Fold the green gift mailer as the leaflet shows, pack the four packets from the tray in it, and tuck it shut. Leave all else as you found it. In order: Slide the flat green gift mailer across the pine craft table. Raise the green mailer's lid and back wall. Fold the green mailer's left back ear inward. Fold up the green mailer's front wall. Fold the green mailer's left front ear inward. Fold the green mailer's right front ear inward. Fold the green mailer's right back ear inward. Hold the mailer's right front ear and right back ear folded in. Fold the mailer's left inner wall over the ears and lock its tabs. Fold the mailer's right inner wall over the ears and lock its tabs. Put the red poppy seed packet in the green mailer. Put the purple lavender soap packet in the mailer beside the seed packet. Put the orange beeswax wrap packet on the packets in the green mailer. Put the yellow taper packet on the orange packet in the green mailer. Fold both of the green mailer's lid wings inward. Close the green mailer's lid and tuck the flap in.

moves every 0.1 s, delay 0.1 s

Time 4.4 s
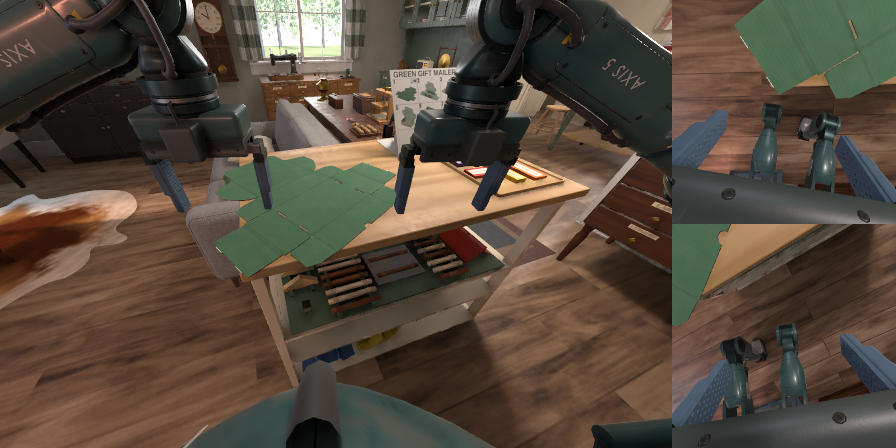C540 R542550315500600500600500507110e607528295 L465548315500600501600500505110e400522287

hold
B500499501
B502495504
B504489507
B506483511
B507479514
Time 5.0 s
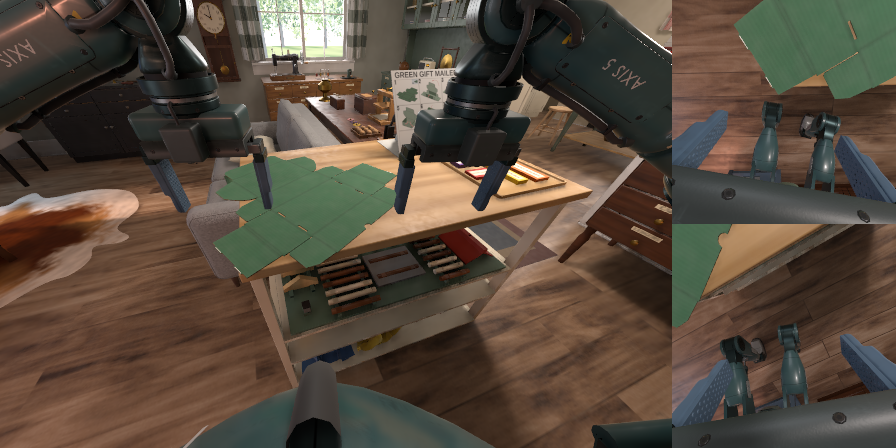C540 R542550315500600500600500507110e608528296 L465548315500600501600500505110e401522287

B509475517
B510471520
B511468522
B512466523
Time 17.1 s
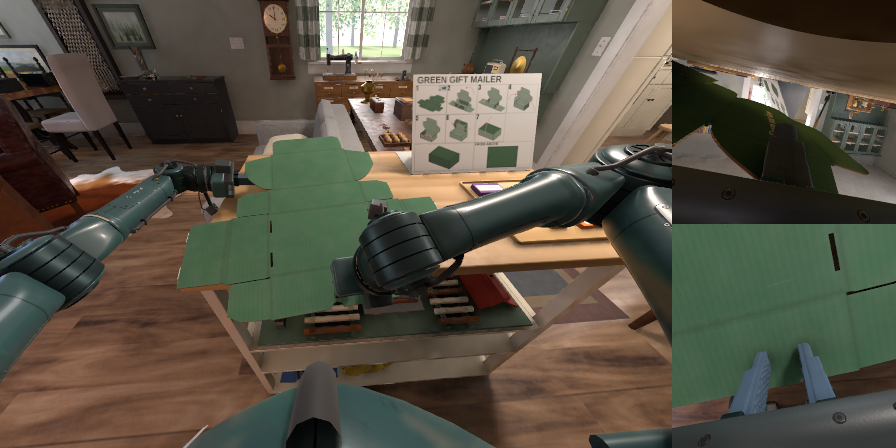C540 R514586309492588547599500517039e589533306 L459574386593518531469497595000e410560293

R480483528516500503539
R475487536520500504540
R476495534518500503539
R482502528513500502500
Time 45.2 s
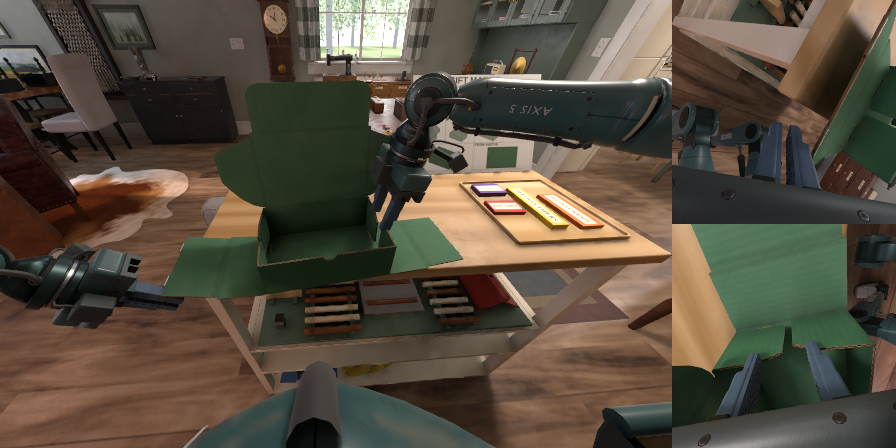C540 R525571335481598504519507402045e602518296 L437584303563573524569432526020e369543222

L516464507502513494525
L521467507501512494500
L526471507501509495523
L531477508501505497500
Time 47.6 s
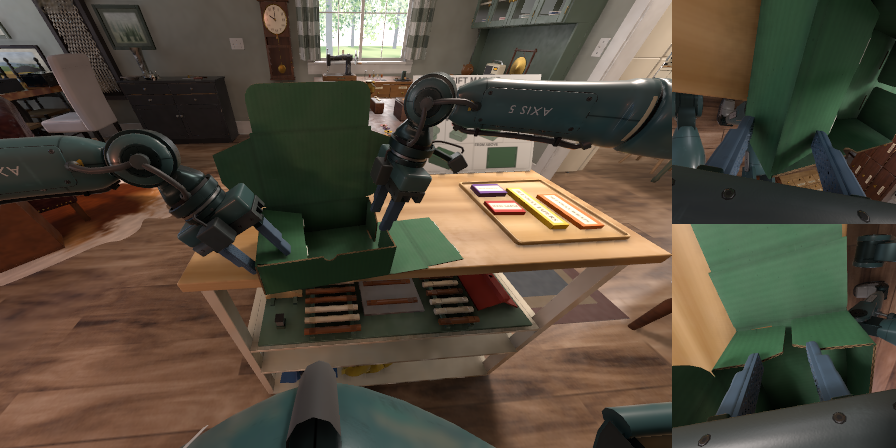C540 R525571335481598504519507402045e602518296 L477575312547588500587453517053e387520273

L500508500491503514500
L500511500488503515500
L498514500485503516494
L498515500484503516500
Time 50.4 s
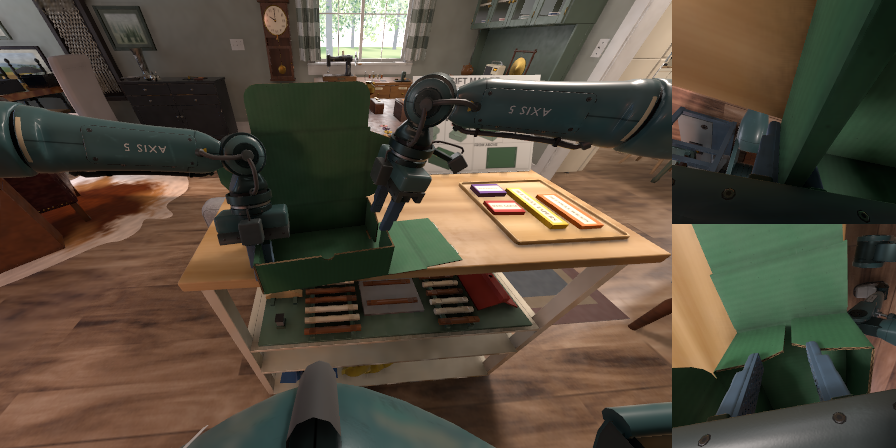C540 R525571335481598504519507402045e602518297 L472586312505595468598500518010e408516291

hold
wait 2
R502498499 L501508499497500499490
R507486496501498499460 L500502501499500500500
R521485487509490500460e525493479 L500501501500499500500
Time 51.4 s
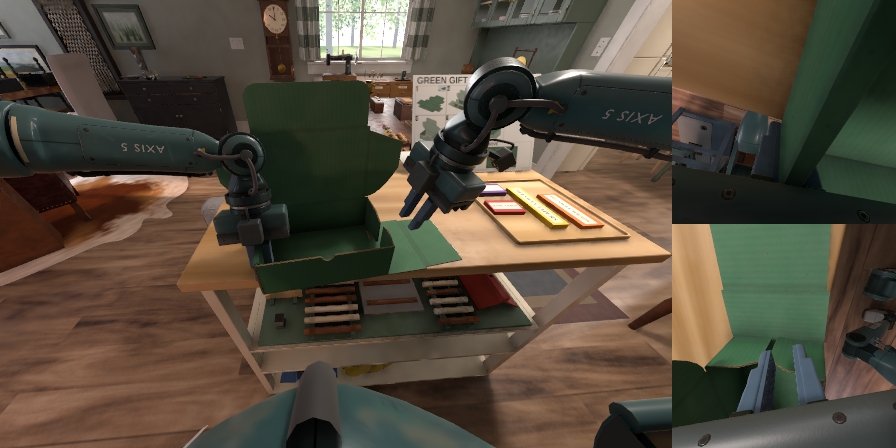C540 R545567322477594526547534419006e625523274 L472586312506595469598500518009e407516289

R544521477515475504500 L494500510499512500500
R541531481511475507500 L492501513499515500500
R538537485508475508500 L492501512500514500500
R535540487507475508500 L495501508500508500500
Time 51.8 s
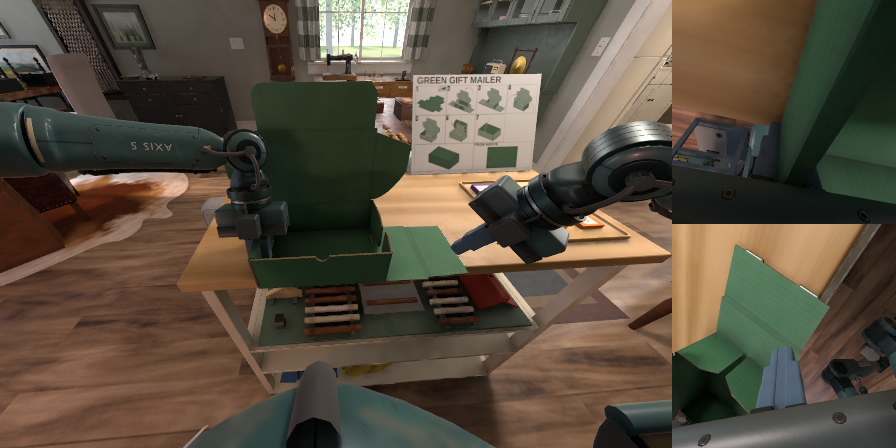C540 R560577315460586531566551445000e638541243 L469586316500595468600500500009e409517291

R530540488506476507500
R513537494504483505500e499508485 L500501500
R496533500502490503500
R485527504
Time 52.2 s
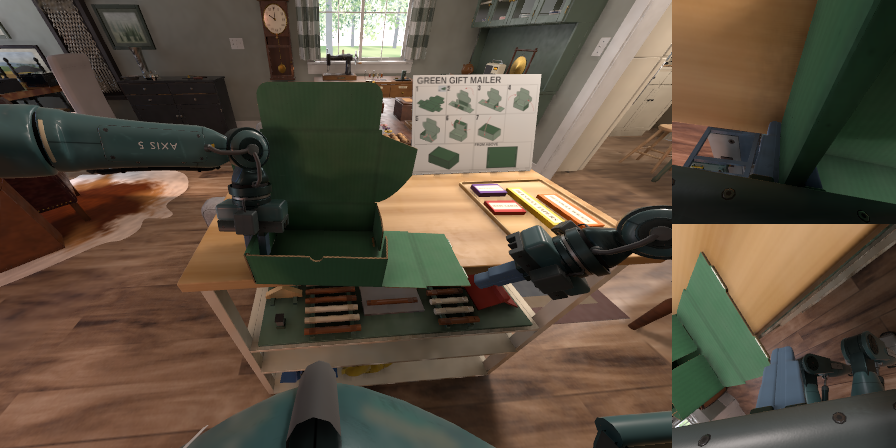C540 R569593311443579523573561470000e638545234 L468586317499595469600500496009e409517292

R483522505
R488513504
hold
hold
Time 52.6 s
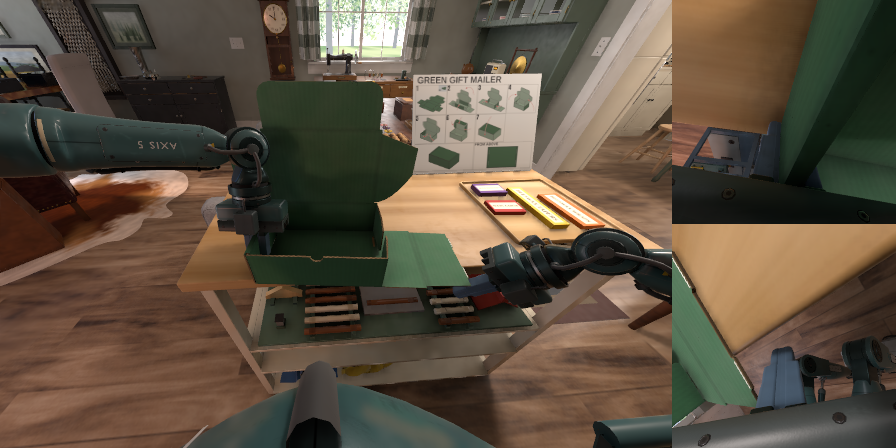C540 R564600313442579522573562472000e638544240 L468586317499595469600500496009e409517292

hold
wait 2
L500501498
hold
hold
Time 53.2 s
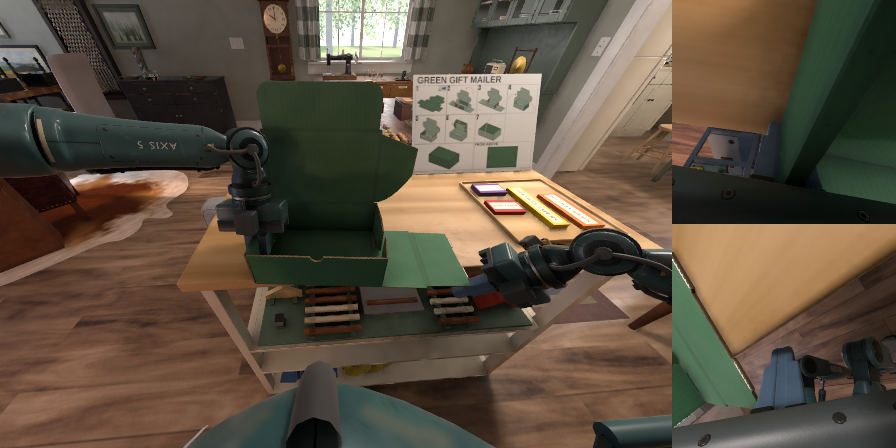C540 R564600313442579522573562471000e638544239 L468586317499595469600500496009e409517291

hold
R498487500501497501500
R495474500501495503514
R492466501501491504509
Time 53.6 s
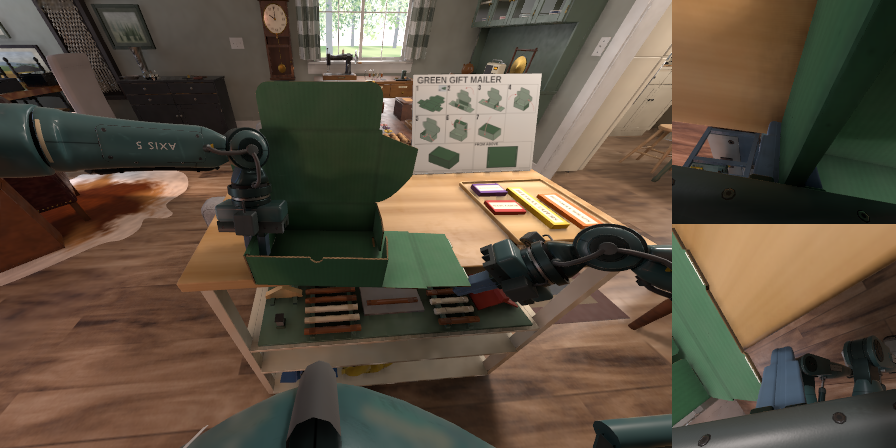C540 R563593313439577520573564476003e638543239 L468586317499595469600500496009e409517291

R490463502502488506525
R487462503502486507500
R484463503501486507531
R479467503501488506500
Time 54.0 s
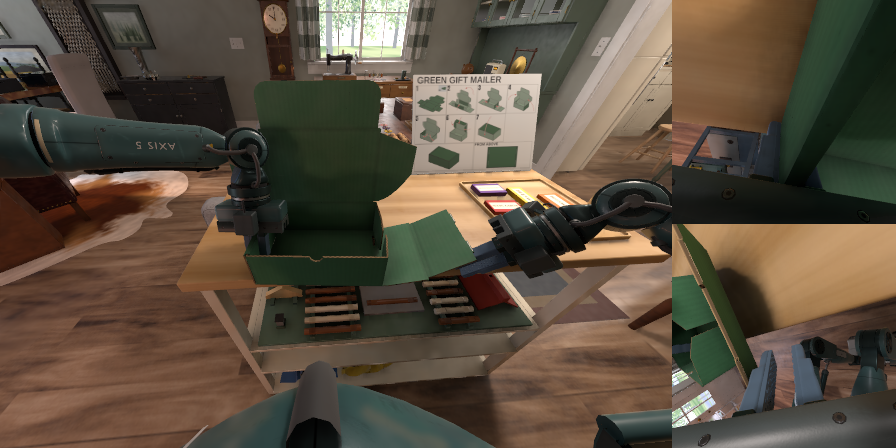C540 R558578314430571509570570491026e637541245 L468586317500595469600499497009e409517291

R474471503501491505529
R468476503500494504500
R464482503500497502520e491484528
R462490502500499500500
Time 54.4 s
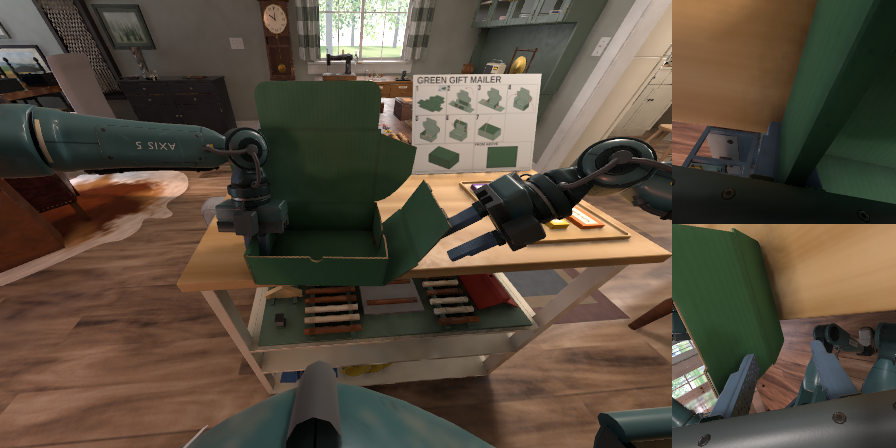C540 R544568315426567502567574498062e635536256 L468586317499595469600500497009e409517291

R461496502500500498504
R462504502500501497500
R463509501500501497500
R466512501500500498500e482488529
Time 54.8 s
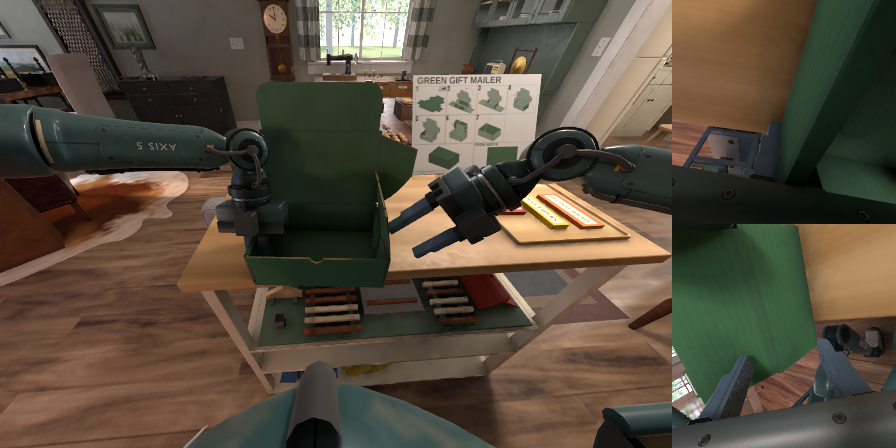C540 R528569315429570503570571498066e629530270 L468586317499595469600500496009e409517292

R472513501500500498500e482488525
R483509501
L501501500499500500500
hold
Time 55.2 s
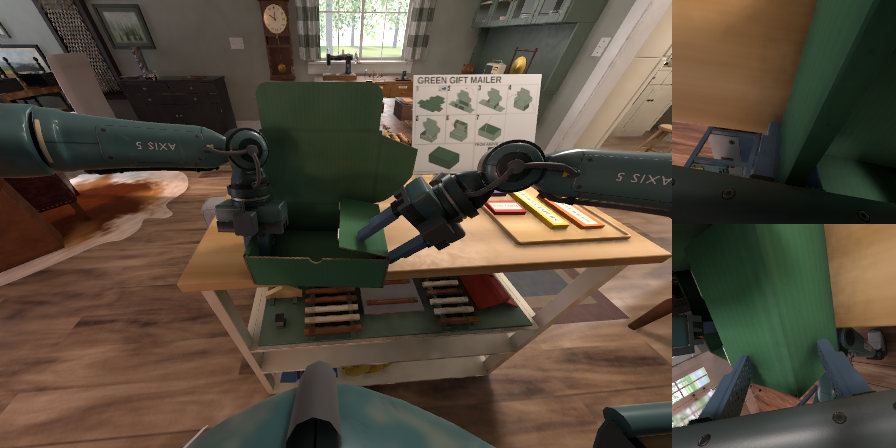C540 R520572316430571503571570498067e624527277 L468586317499595469600500496009e409517291

hold
R499504501498499494500
R498506501497498488492 L501501500
R498506502497498485500
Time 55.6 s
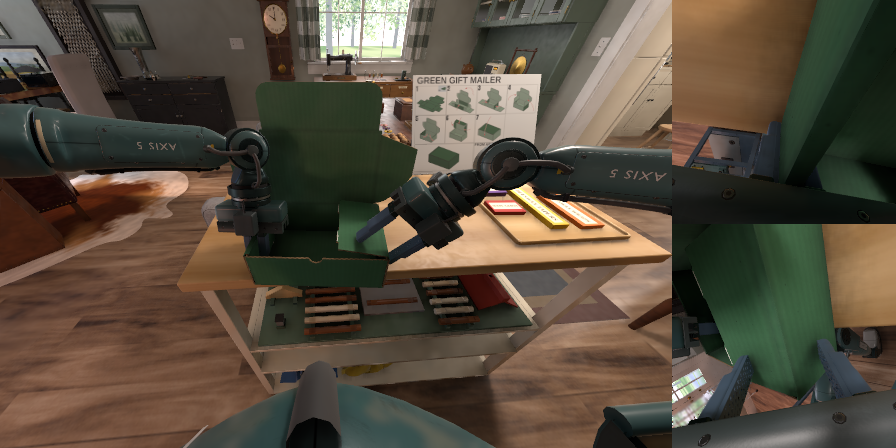C540 R520573316436577500577564497066e621524280 L468586317499595469600500496009e409517292

R498506501497498485500
R498506501496498486500
R499507501495498487492
R499508501494498486500e476485516
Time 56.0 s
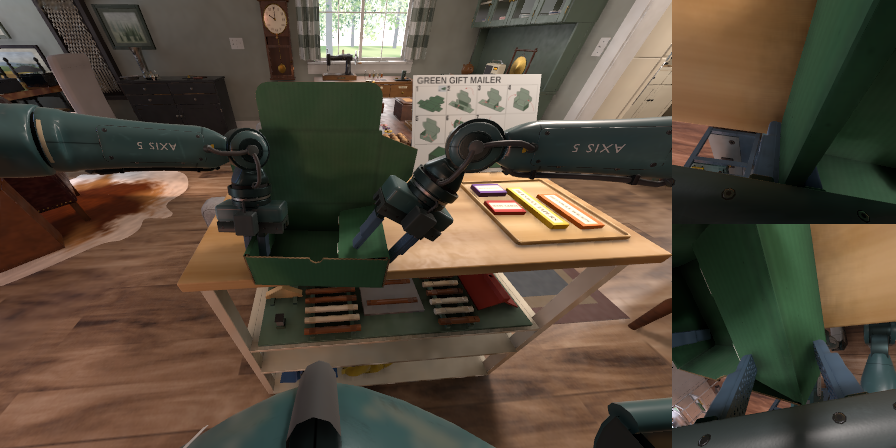C540 R520575316454589493589546496052e613518287 L468586317498595469600500496009e409517292

R498508501494497486500e473485517
R499511500490496484500e468489520
R500515500487496483494
R501517500487497482500
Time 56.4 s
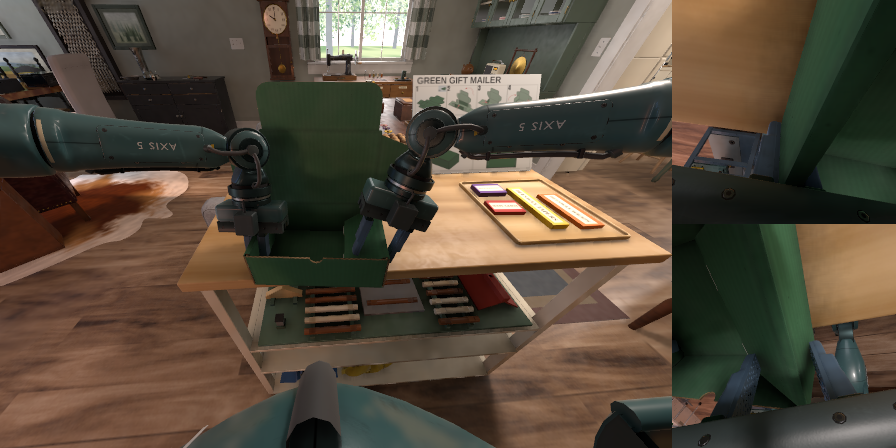C540 R520579316477595479597522496047e599512295 L468586317498595469600500496009e409517292

R501517500488498484493
R503513500492499489500
R503512499497500493490
R504509499500500495492
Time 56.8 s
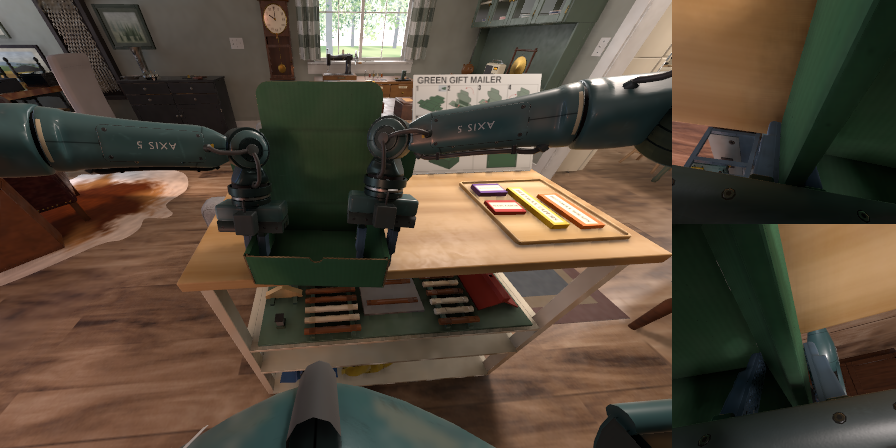C540 R522584316496594467600503496032e589513301 L468586317499595469600500496009e409517292

R502506499500500497493
R504503500
R506500500500500500490
R506499500500500499490
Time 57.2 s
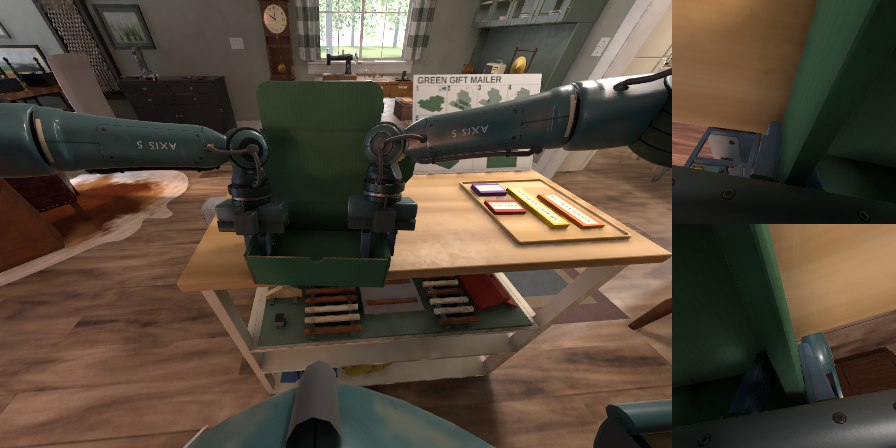C540 R523584316497595468600502496026e590513301 L469586317499595469600500496009e409517292

R505498500500501498490
R503499500500501498490
R502500500499500498490
R501500501499500499491
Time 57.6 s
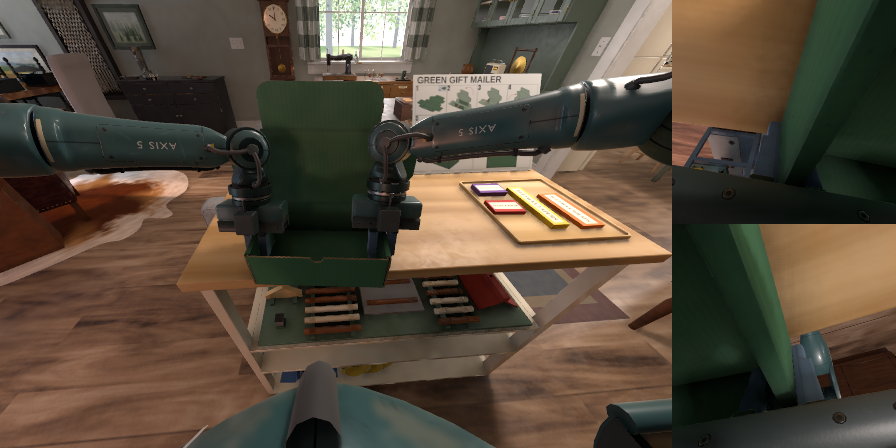C540 R524584316498595468600501497015e590513300 L468586317499595469600500496009e409517292

R500500501500501499493
R499500500500501499494
R498500500500500499495
R498500501500500500495
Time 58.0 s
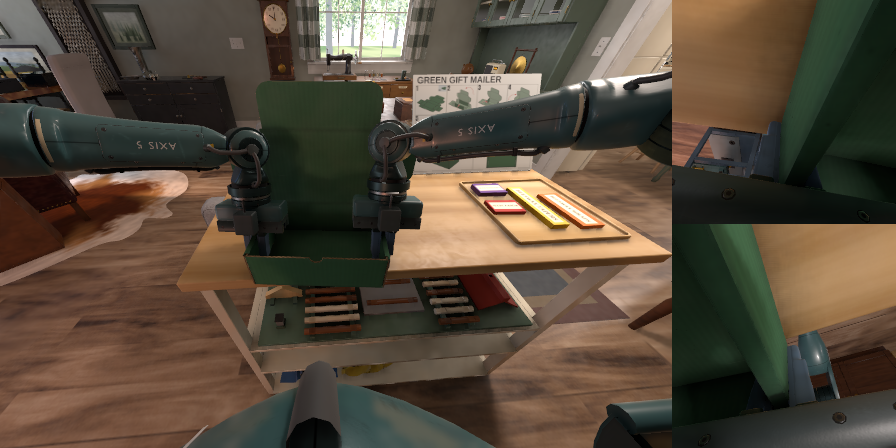C540 R524584316499595467600499496009e590512300 L468586317499595469600500496009e409517292

R498501501500500501497
R498506500498500501500
R498512499496500501500 L501501499
R498518499496501500508e496508505
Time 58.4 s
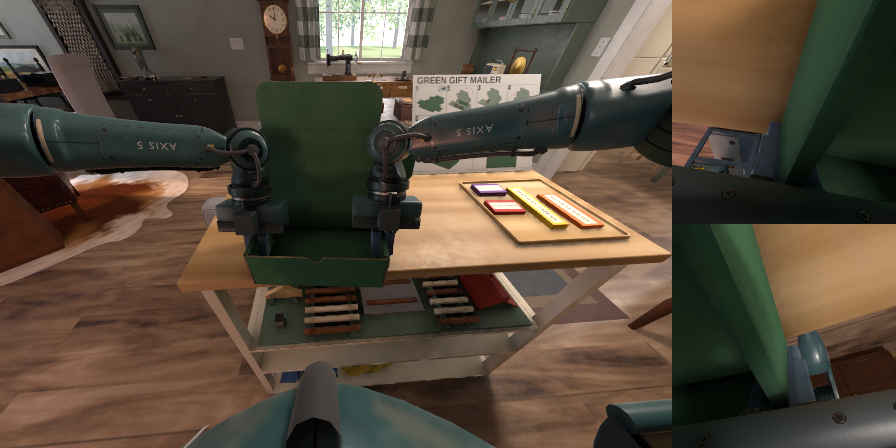C540 R524584316499594466600499497009e590513301 L468586317499595469600500496009e409518292

R498523499496501501500e496510506
R499517499
R499515498495501501500
hold
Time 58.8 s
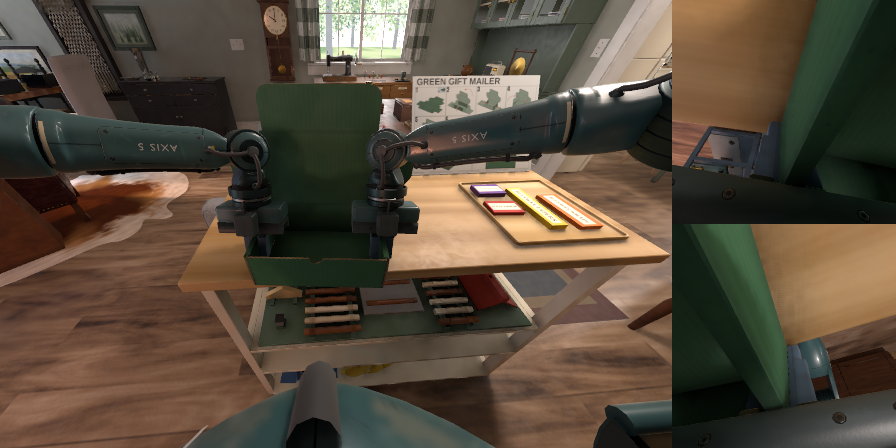C540 R524587317500595468600499497009e589514302 L468587317499595469600500496009e409518292

hold
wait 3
R499507499497500500490
R501501502499500500500 L502501502
R507500510500499500500 L507501508
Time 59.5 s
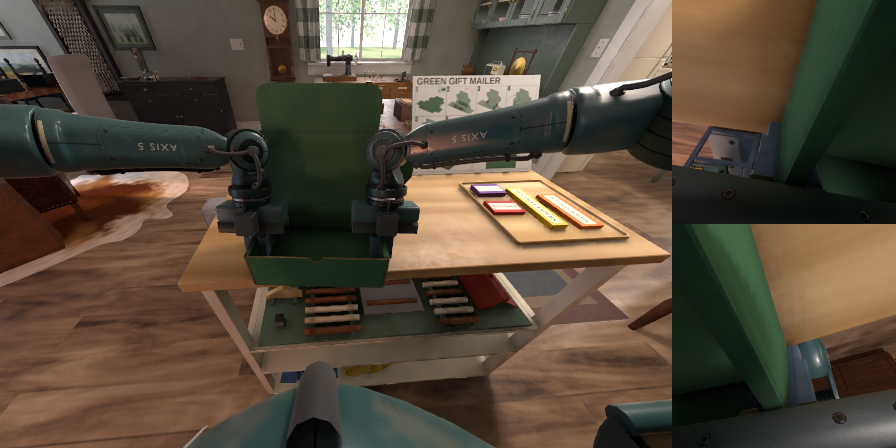C540 R525587316500595468600499497009e589513301 L468586317499595469600500496009e409517292

R513500519 L514501516499499500500
R519500527500498500500 L519501523499498500500
R521500531500497500500 L521501527499498500500e531503515
R522500533 L522502529499498500500
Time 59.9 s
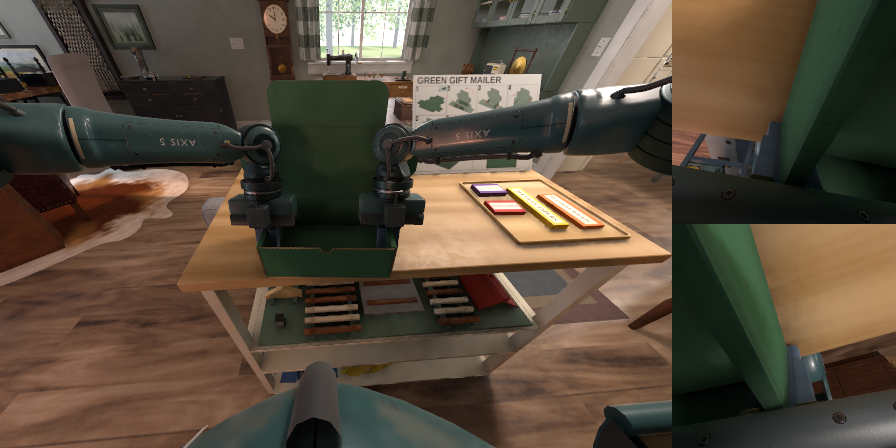C540 R532587327500595468600500500009e591516301 L476586326500595468600500499009e419519297

R522501532500498500500e497504503 L522502528500498500500
R523501532500497500500 L522502528500497500500
R523500532500497499500 L522502528500497500500
R523501532500498499500 L522502529500497500500
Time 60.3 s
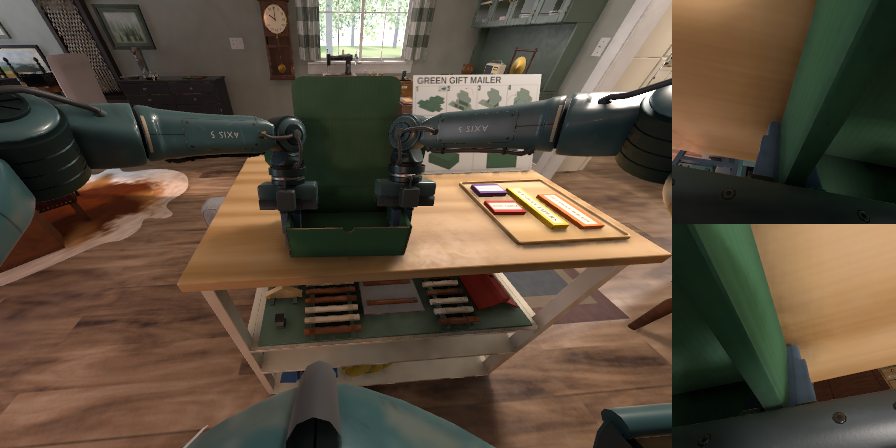C540 R540587340501595468600500503009e589519303 L485586337501595468600500502009e434523302

R522501531500498499500 L521502529
R520501528500498499500 L519502526500497501500
R517500524499498499519 L515502521500497501519
R510500513 L508502512
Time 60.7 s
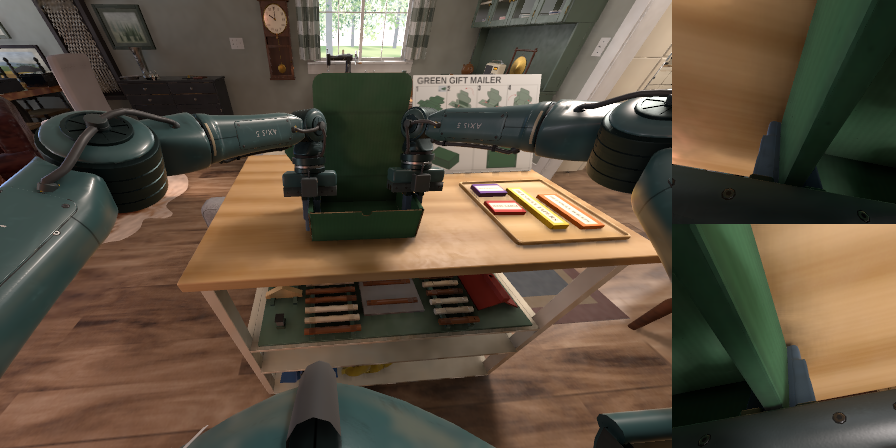C540 R549587353502595468600500506009e585523306 L494586348502595469600500505009e451529304

hold
L500502501499500500500
R500502500500500500500 L499502500
hold
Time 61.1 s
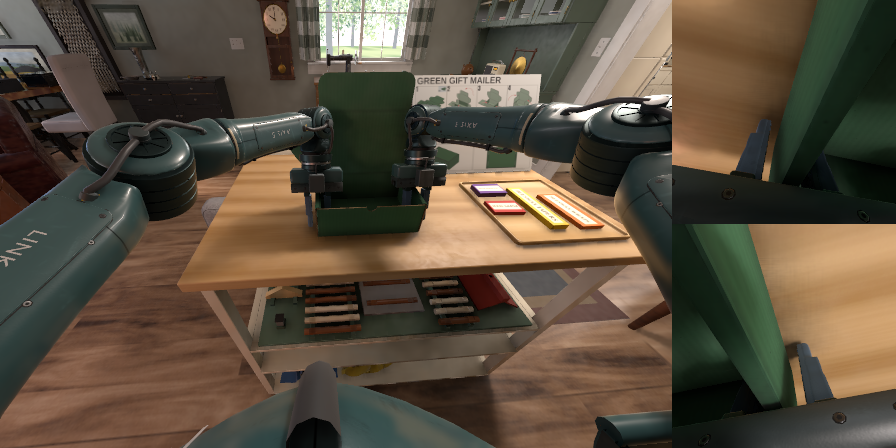C540 R551586355503595468600499507028e584524306 L495586350502595469600500506028e453530304

R500501500501500500500 L499501500500500500500
R500497500507500500500 L498498500507500501500
R499492500514500501500 L497493500514500501500
R499488499518501502500e527480482 L497489499517499501500
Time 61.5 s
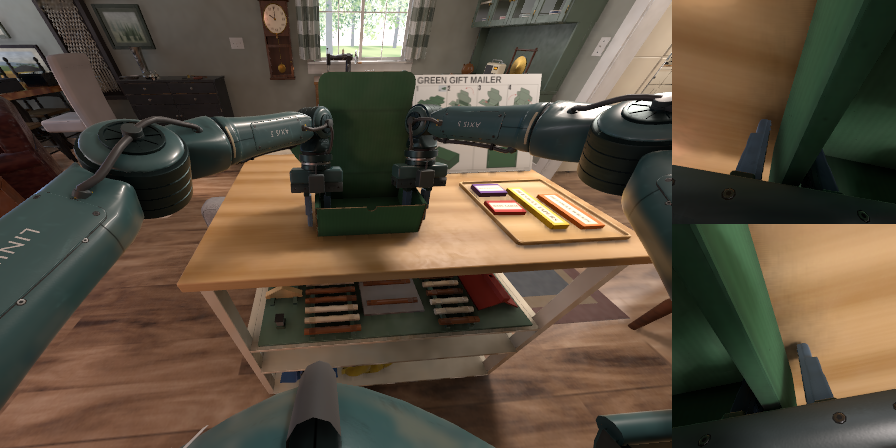C540 R551586354503597475600499507028e590520303 L495586350501597476600501506028e446524303

R499489499517501502500e524482482 L498489499516499501500
R499494500510500501500e514491489 L499493499510500500500
Re504498497
hold
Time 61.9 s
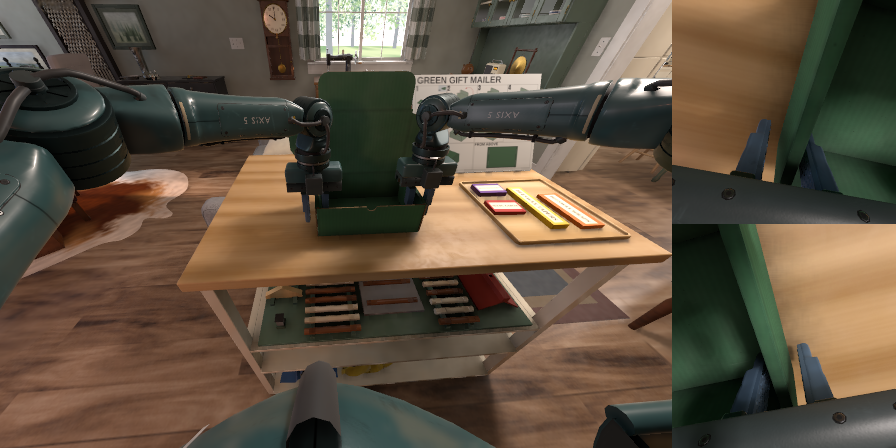C540 R551582354501600495600499507028e596515299 L494582349500600495600500507028e439517301

R500500500500500501500
R500500500
hold
hold
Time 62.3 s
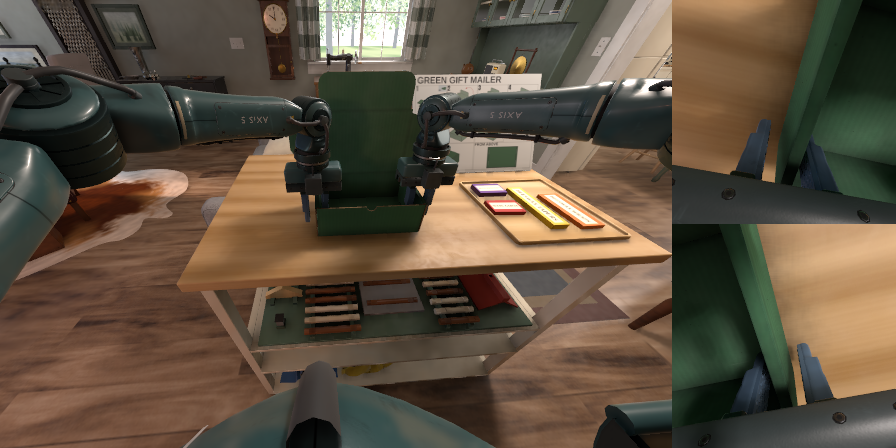C540 R551582355500600495600500507028e596515298 L494582349501600495600500507028e439517301

R500496500e499494500 L500496500e502492499
R500488500e499486500 L500488500e502485499
R500480500e499481500 L500480500e501480500
R500475500e500479500 L500475500e500479500
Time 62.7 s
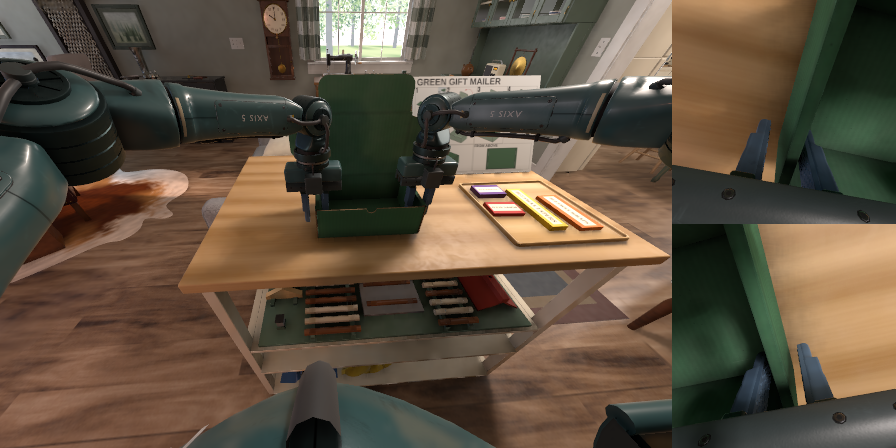C540 R551581355500600495600500507028e596515298 L494581349501600495600500507028e440516301

R500475500e500478500 L500475500e500478500
R500478500e500478500 L500478500e500478500
R500479500e500478500 L499479500e500478500
R500480500e500479500 L500480500e500479500
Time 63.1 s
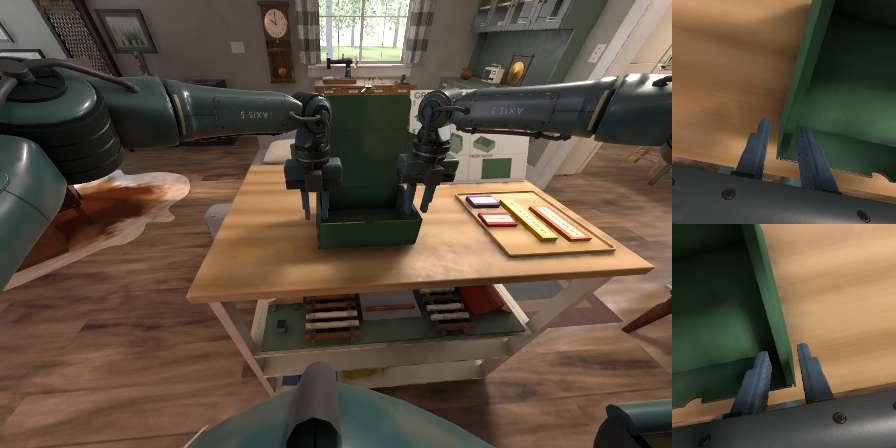C540 R551580355500600495600500507028e596513298 L494580349501600495600500507028e439515301

R500484500e500481501 L500484500e500481501
R500492500e500488501 L500492500e500488501
hold
hold
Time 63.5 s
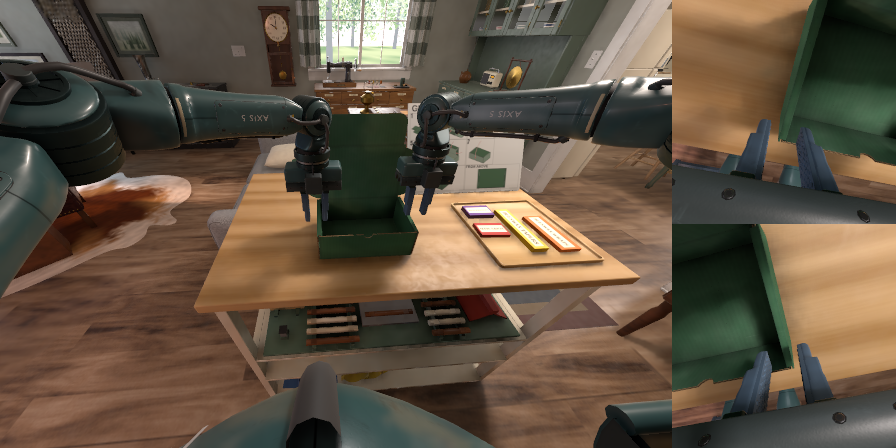C540 R551582355500600495600500507028e596515298 L494582349500600495600500507028e439517301

hold
hold
hold
B500498500
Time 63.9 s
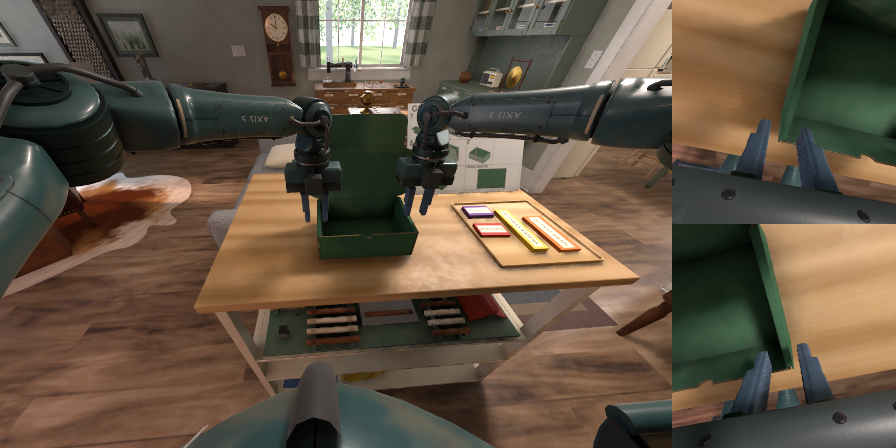C540 R551582355500600495600500507028e596515298 L494582349501600495600500507028e439517301

B501493500
B503486500
B505480500
B506475500
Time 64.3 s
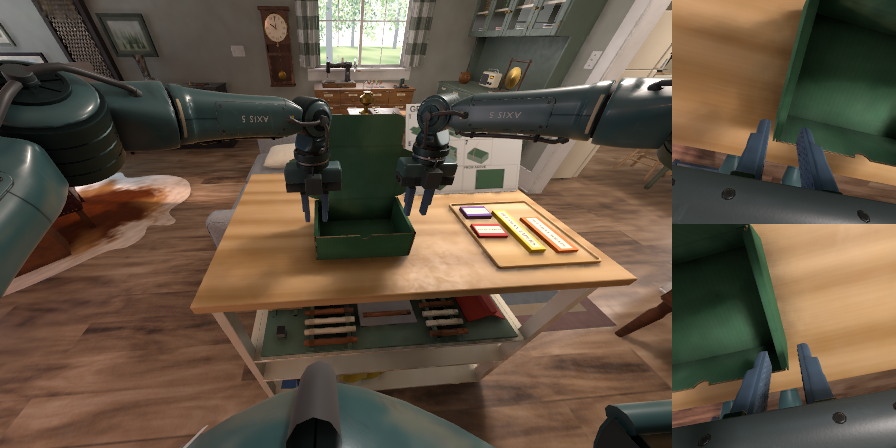C540 R551582355500600495600500507028e598515299 L494582349501600495600500507028e441517301

B506471501
B507467501
B508466501
B508466500
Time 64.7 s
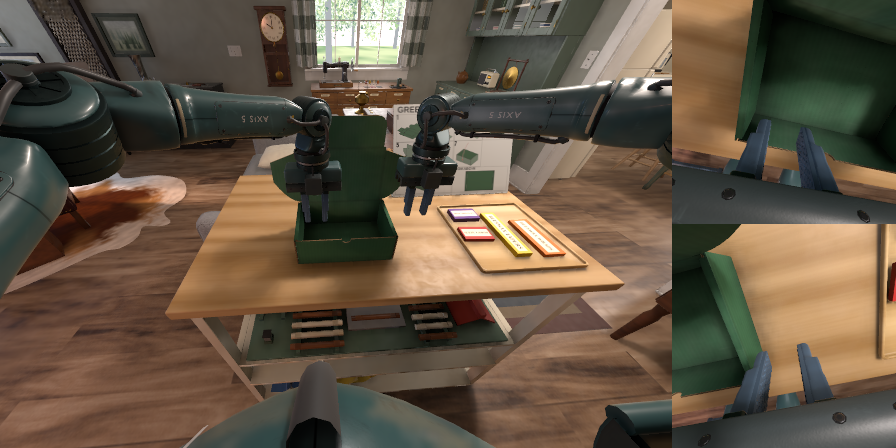C540 R551582355500600495600500507028e596515298 L494582349501600495600500507028e439517301

R500500500 B507467500
B506469501
B506473501
B505478500
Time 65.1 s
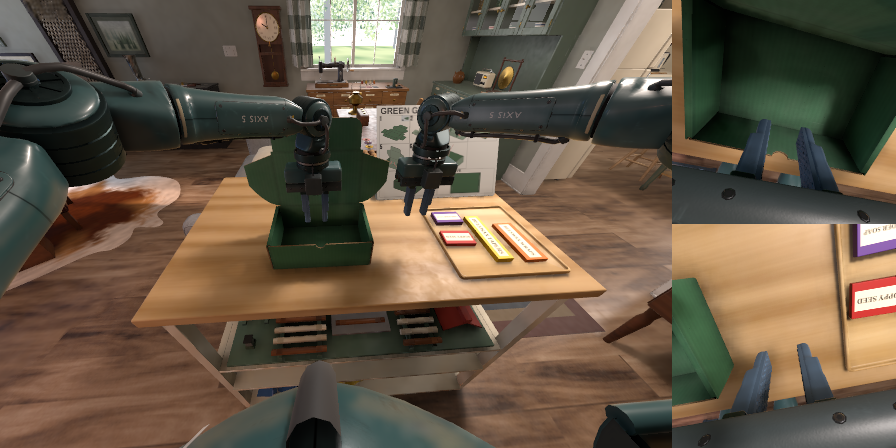C540 R551582355500600495600500507028e597515299 L494582349500600495600500507028e441517301

B504483500
B502489500
hold
hold
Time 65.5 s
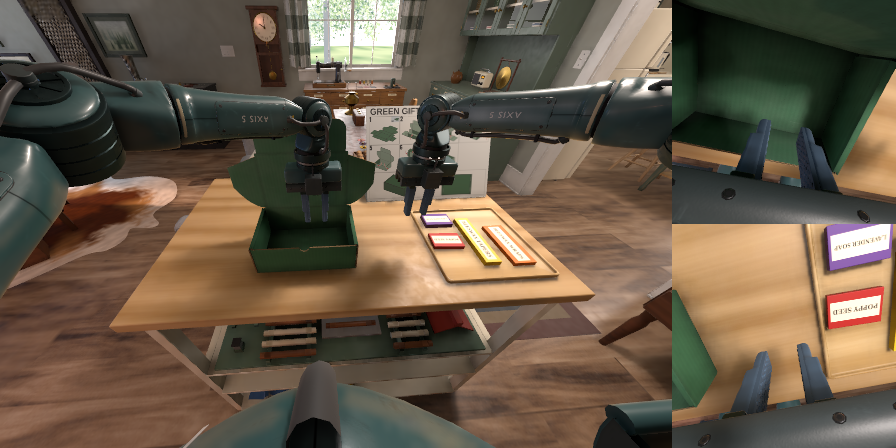C540 R550582354500600495600500507028e596515298 L494582349500600495600500507028e439517301

hold
hold
hold
hold
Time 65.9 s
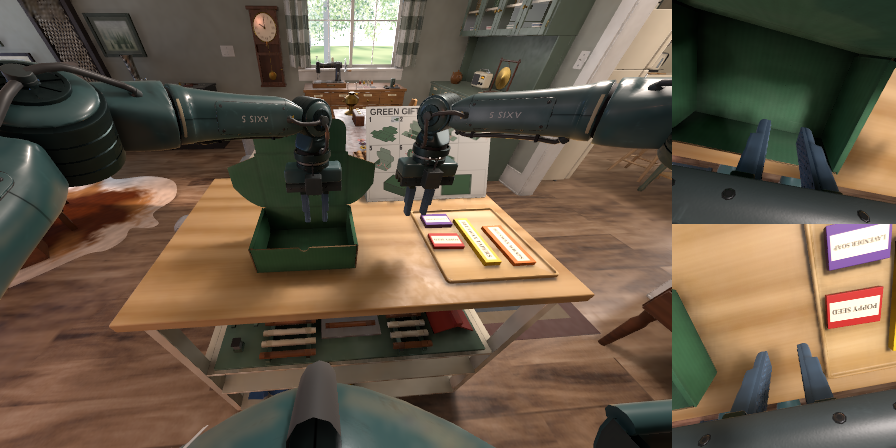C540 R551582354500600495600500507028e596515298 L494582349501600495600500507028e439517301

hold
R506502500500510500535 L491492496501493500503
R512504501501522499500 L480482492501485501500
R518505501501531499500 L471472489502478501500
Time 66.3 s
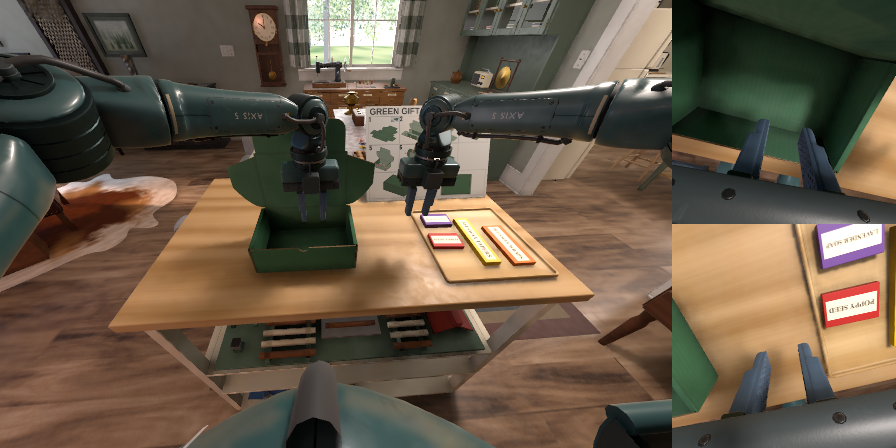C540 R553583355500600495600500491038e598515297 L490578348500600496598500517031e435513299

R521506502501538499500 L465468487502474501500
R524507502501542499500 L460465487502471500500
R524507502501542499500e514505492 L458466489501470499503e466477475
R524507501501542499500 L456469496499470497500e469484476
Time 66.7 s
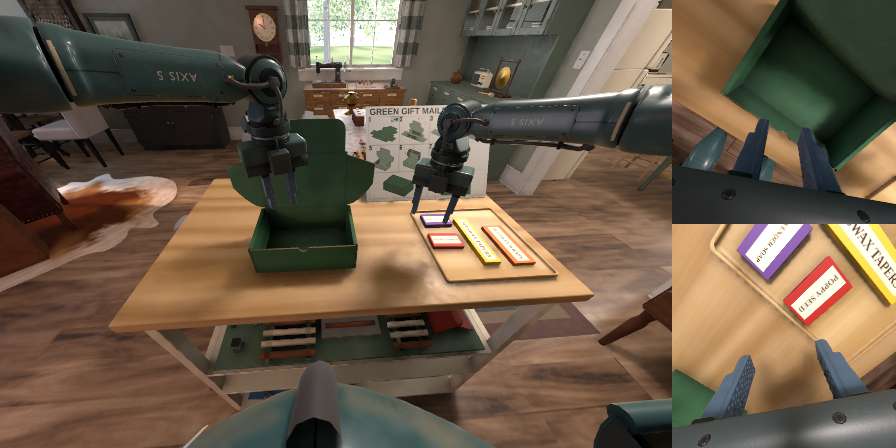C540 R564586356499600497571499430063e603517294 L471562342503600500579498561034e419503289

R524508502501543499500e514509493 L454473504497470494500e471494481
R523507503501542499500e513510493 L452477511497471491500e473500485
R522507502501540499500 L453479514497472490500
R519506501501534499500e510507494 L454479517496471490500
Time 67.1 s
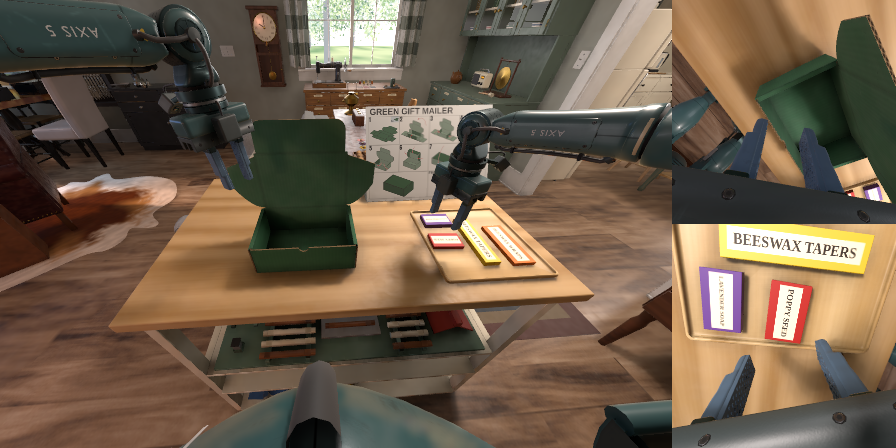C540 R574589356499600499518500402063e609520291 L450551347517599499545493589034e407502282

R515504501501526499500e508508496 L457481521496470490500
R508502501500515499500 L471490531495473491500
R503501500 L485498541495475491500
R500501500500500500500 L496503541495480493500
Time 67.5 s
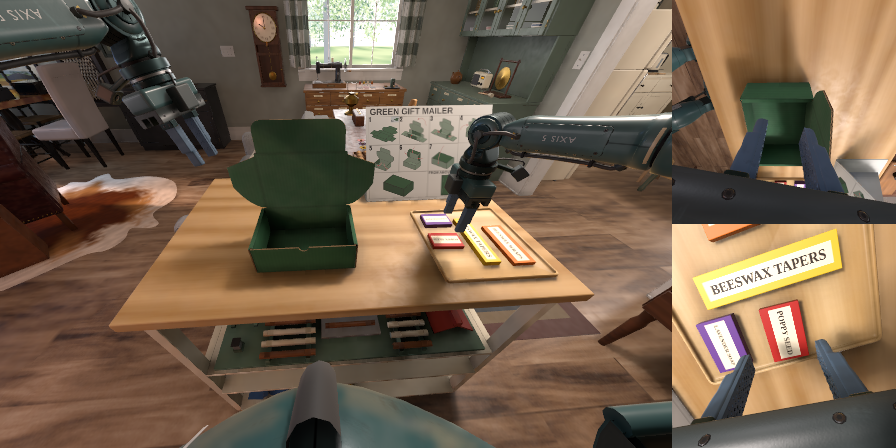C540 R577590357500600500499500400063e611521290 L439547360530595501509496600034e409507286

L501505534496486495500
L504503520498492498500
L503502508500497500500
hold
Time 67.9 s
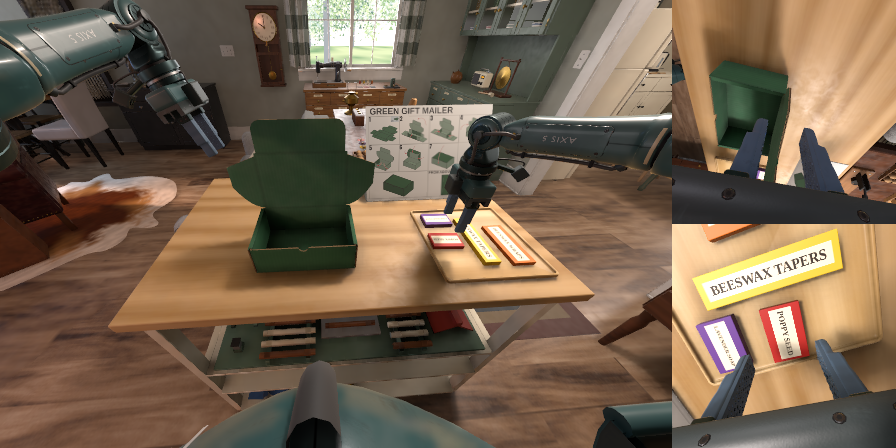C540 R577590357500600500499500400063e611522290 L440549369534594501494500600034e420513295

R500500500
hold
hold
L500499500
hold
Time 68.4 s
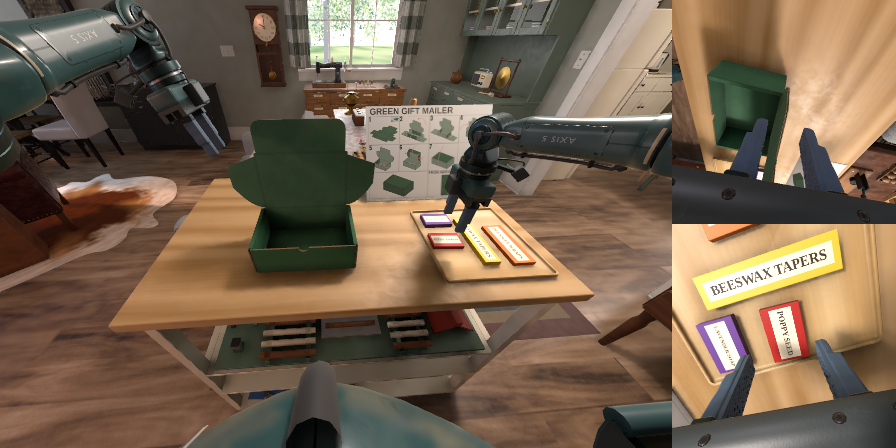C540 R577590357500600500500500400063e611522290 L440548369534594502495500600034e420513295

L500499500
hold
hold
R500510500
R500521499
